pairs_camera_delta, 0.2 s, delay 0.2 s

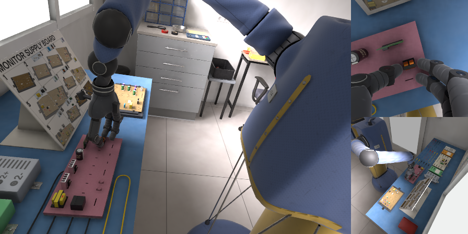R -237 69 737, -17 81 57, 33 -50 80, 25, tips 0 -24 176, 15 23 178, -15 23 178. Camera 531, 17 -83 -53

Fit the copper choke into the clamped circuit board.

position x=+0 y=+0 z=+0 rotation rx=+0.0 ry=-0.1 rz=+0.1 grip=-9 thumb thumb_x=+0 thumb_y=+4 thumb_z=+0 index index_x=+0 index_y=-5 index_z=+0 middle middle_x=+0 middle_y=-5 middle_z=+0
